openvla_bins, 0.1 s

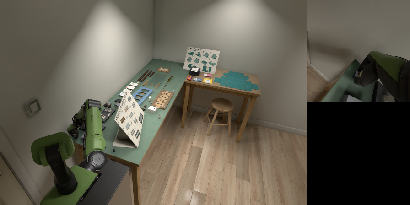R -606 262 1447, 8 78 61, -97 -7 22, 5, tips 15 32 124, 15 61 125, 6 43 73, -10 40 65. Base. Camera 1072, 2 -82 -57

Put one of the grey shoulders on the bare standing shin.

128 127 128 128 127 128 0 128 129 128 128 128 128 128 128 128 128 128 128 128 128 128
